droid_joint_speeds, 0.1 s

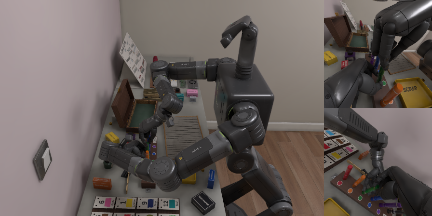R joints 83 14 -92 119 44 -96 97, 381 43 148, 0 1 -100, 99 11 0, 0, tips 6 40 124, 24 53 125, 7 45 72, -10 40 64, -21 40 58. L joints 65 22 -79 62 125 -87 -39, 385 44 71, -74 -1 -67, -2 100 0, 3, tips 15 -34 123, 16 -60 125, 7 -45 63, -10 -43 56, -22 -42 51. Torso joints 312. Base. Camera 310 999 980, 1 -83 -56, -100 -2 2

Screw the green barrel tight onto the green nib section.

[0.00, 0.00, 0.00, 0.00, 0.00, 0.00, 0.00, 1.00, 0.010, 0.001, -0.008, 0.000, 0.000, 0.000, 0.000, 0.000, 0.000, 0.000, 0.000, 0.000, 0.000, 0.000, 0.000, 0.00, 0.00, 0.00, 0.00, 0.00, 0.00, 0.00, 1.00, 0.000, 0.000, 0.000, 0.000, 0.000, 0.000, 0.000, 0.000, 0.000, 0.000, 0.000, 0.000, 0.000, 0.000, 0.000, 0.000, 0.000, 0.000, 0.00]
